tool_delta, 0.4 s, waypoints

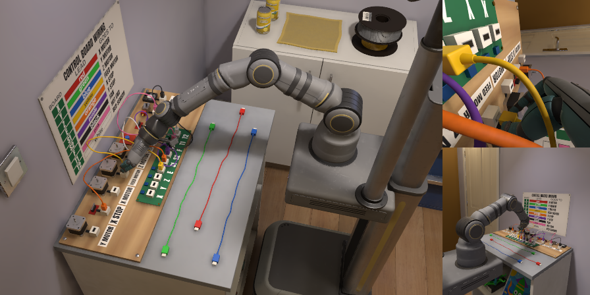R -296 1049 881, -62 77 11, -29 -10 -95, 5, tips 12 27 104, 13 51 105, 6 38 53. Base. Camera 1960, 0 74 68, 100 0 0

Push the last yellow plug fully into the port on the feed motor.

R503499503496502499495t502513496i502487495m500500500 B500500500
